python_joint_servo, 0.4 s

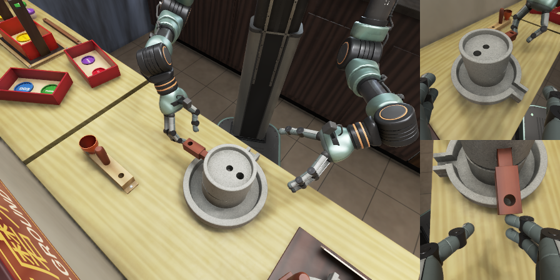R joints -7 23 110 44 -82 41, 438 -244 891, 27 40 -88, 84 -54 1, 44, tips 0 -31 145, 12 29 146, -12 30 147. L joints 13 -2 91 51 -91 16, 516 36 966, 13 -80 -59, -99 -16 -1, 126, tips 0 83 141, 12 -82 142, -12 -82 142. Torso joints 811. Base. Camera 878 -122 1491, -58 -7 -81, -17 98 4
right.servo_j([-0.127, 0.403, 1.921, 0.773, -1.429, 0.710])
right.gripper.move(0.044)
right.move_thumb(0.000, -0.031, 0.145)
right.move_index(0.012, 0.029, 0.146)
right.move_middle(-0.012, 0.030, 0.147)
left.servo_j([0.232, -0.029, 1.586, 0.897, -1.588, 0.285])
left.gripper.move(0.126)
left.move_thumb(0.000, 0.083, 0.141)
left.move_index(0.012, -0.082, 0.142)
left.move_middle(-0.012, -0.082, 0.142)
torso.move(0.811)
base.move(0.000, 0.000, 0.000)

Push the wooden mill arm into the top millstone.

right.servo_j([-0.085, 0.343, 1.913, 0.766, -1.456, 0.654])
right.gripper.move(0.042)
right.move_index(0.012, 0.025, 0.146)
left.servo_j([0.238, -0.016, 1.571, 0.914, -1.583, 0.281])
left.move_thumb(0.000, 0.084, 0.141)
